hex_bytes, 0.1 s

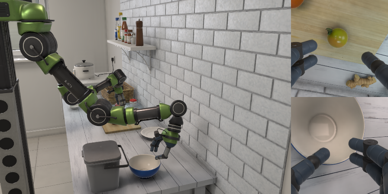R 43 582 1078, -52 81 26, -29 -46 84, 26, tips 0 -22 145, 12 21 147, -12 21 147. L -189 576 1803, 11 99 5, -48 0 88, 61, tips 0 40 146, 12 -38 146, -12 -38 146. Camera 692, 0 28 96, 100 1 0

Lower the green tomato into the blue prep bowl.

8A87747C781B79A85FCC48008008008008008008008008007FD7EF89A800800800848800800800800800800800800800
